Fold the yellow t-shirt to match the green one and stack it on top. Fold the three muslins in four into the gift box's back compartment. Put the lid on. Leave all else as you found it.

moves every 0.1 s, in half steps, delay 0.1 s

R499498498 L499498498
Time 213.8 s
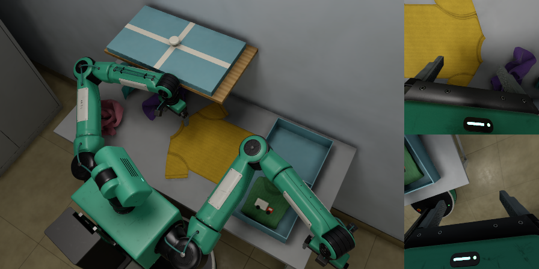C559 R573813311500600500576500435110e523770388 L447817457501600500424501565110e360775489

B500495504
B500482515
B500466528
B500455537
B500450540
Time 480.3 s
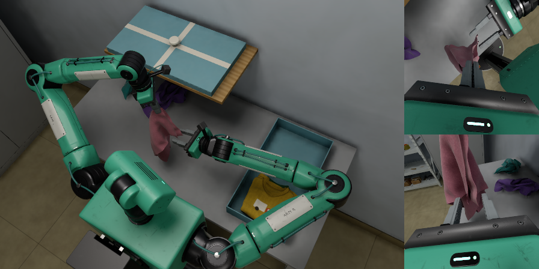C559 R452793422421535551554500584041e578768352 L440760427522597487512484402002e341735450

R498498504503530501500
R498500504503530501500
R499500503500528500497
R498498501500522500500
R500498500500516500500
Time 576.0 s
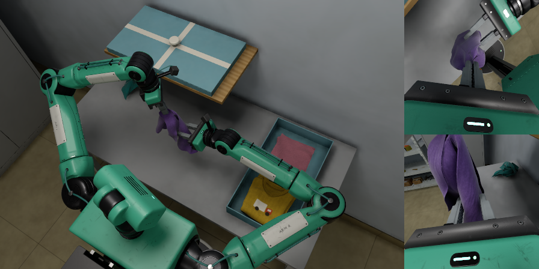C559 R456787425419534548551500586028e573773342 L447760426522597487511484402002e350743449

hold
R500498496502500499490
R500498496502500499490
R499498498500500500491
R499500498500500500491
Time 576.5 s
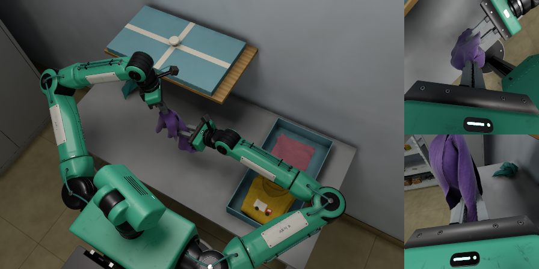C559 R456787425419535548551499586017e573773342 L447760426522597487511484402002e350743449

R499500498500500500495
hold
hold
hold
hold
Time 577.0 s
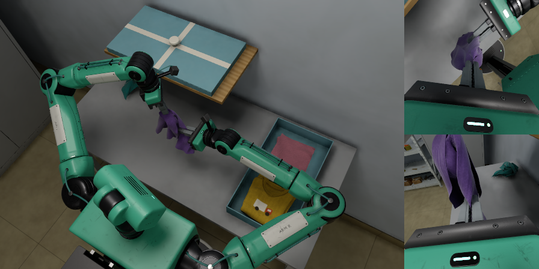C559 R456787425419535548551500586003e573773342 L447760426522597487511484402002e350743449

hold
R500498496500500500490
hold
hold
R499498498
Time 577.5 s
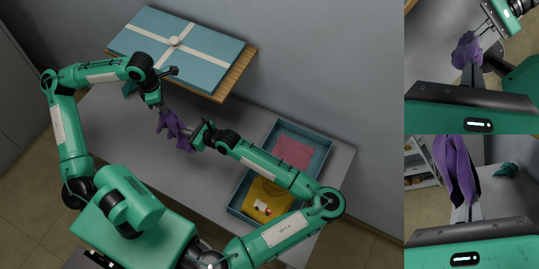C559 R456787425419535548551500586003e573773342 L447760426522597487511484402002e350743449

hold
hold
hold
hold
hold
hold
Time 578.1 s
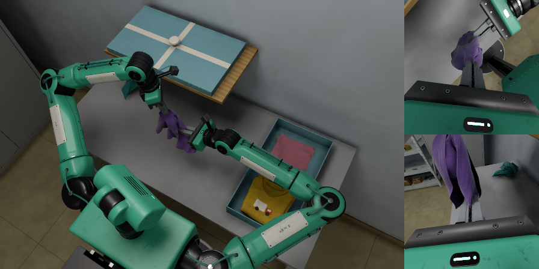C559 R456787425419535548551500586003e573773342 L447760426522597487511484402002e350743449

R500502496
R502506496
R504508495
R504508495
R504510495
R504510495
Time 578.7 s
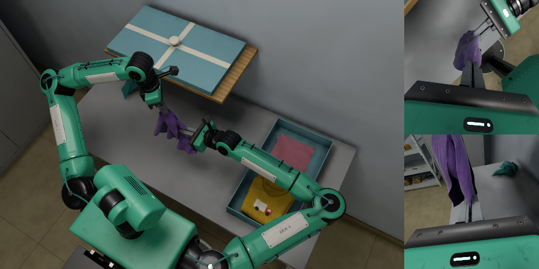C559 R456789425419535548551500586003e573775341 L447760426522597487511484402002e350743449

R504510495
R502510496
R502512496
R504512495e501506497
R498498497500500500500e500502500 L499498498
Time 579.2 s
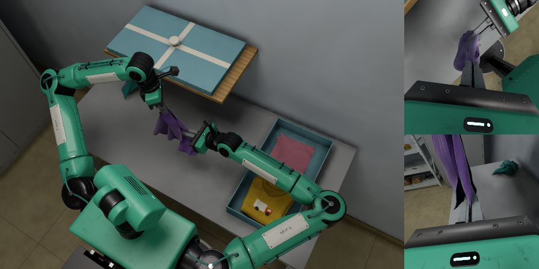C559 R457792425419534548551500586003e574777340 L447760426522597487511484402002e350743449

R496494498e499506503
hold
hold
hold
L500496496
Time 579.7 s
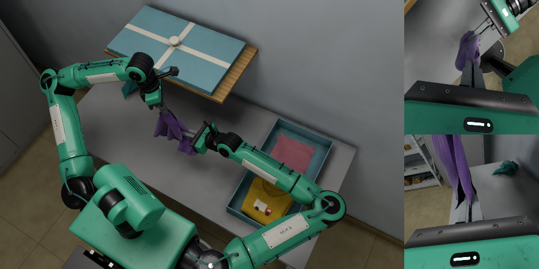C559 R457791425419534548551500586003e574777340 L447761426522597487511484402002e350742449

hold
hold
hold
hold
hold
hold
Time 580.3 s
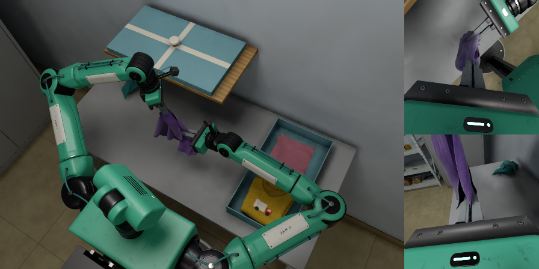C559 R457791425419534548551500586003e574777340 L447761426522597487511484402002e350742449

hold
hold
hold
L499496498500500500509
hold
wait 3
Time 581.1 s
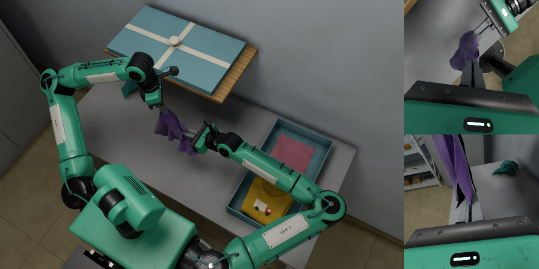C559 R457792425419534548551500586003e574777340 L447760426522597487511484402003e350742449

hold
hold
L501498497
hold
L500498496
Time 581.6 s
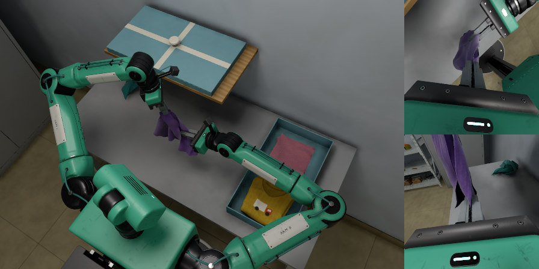C559 R457792425419534548551500586003e574777340 L447760426522597487511484402003e350742449

L500498496
hold
hold
R501500497
R502504496
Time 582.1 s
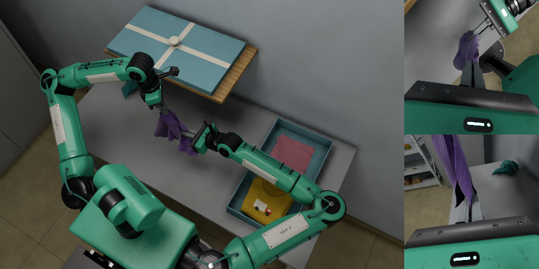C559 R457792425419534548551500586003e574777340 L447760426522597487511484402003e350742449

R504508495
R504510495
R502510496
R501508495
R503508494
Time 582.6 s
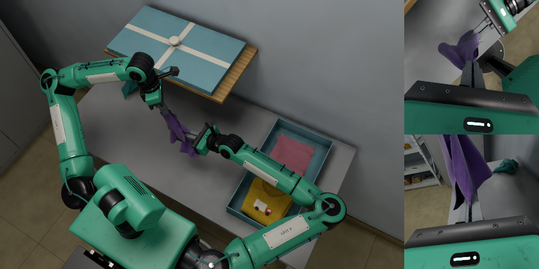C559 R458794424419534548551500586003e574779339 L447760426522597487511484402002e350742449

R504508495
R505510497
hold
R501502497
hold
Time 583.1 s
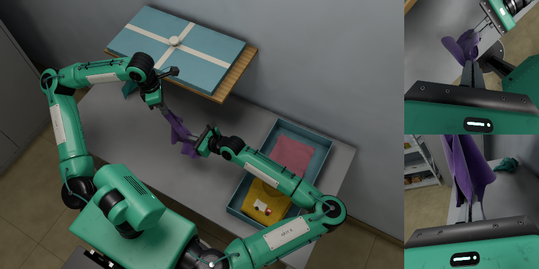C559 R459796424419534548551500586003e575782338 L447760426522597487511484402002e350742449

hold
hold
hold
hold
R500498496
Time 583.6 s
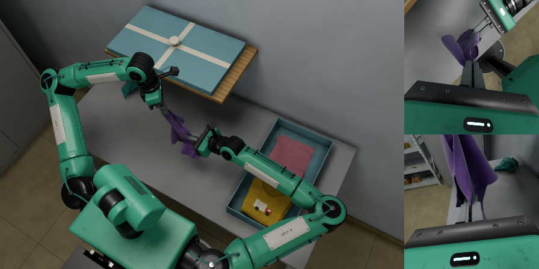C559 R459797424419534548551500586003e575782338 L447760426522597487511484402002e350742449

hold
hold
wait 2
R499498498
R499496498 L499498498500500500490
R499492498
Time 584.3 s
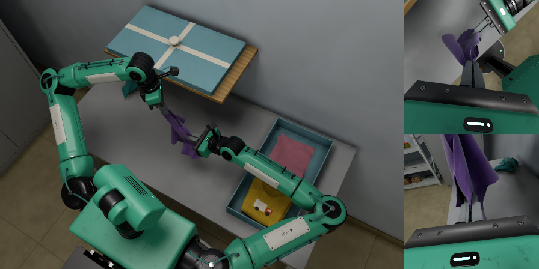C559 R459796423419534548551500586003e575782337 L447760426522597487511484402002e350742449

R501490497500500500517
R501492497
R499494498500500500535
hold
R498498497
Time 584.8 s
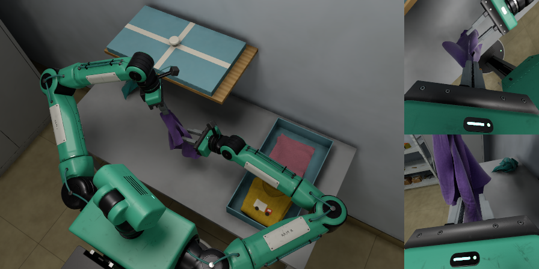C559 R460795424419534548551500586039e575781338 L447760426522597487511484402002e350742449

hold
R501496495500500500506
R509492492
R520486486
R531484477
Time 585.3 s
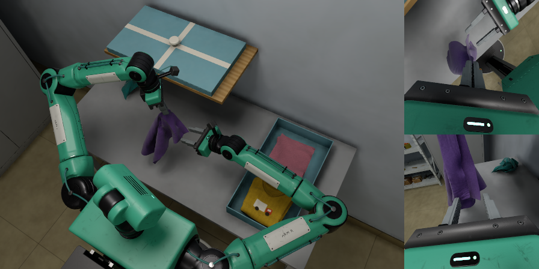C559 R460794423419534548551500586046e575781337 L447760426522597487511484402002e350742449

R541482471e518502455
R549480469e522508443
R551480468e518514443
R549484469
R539492472
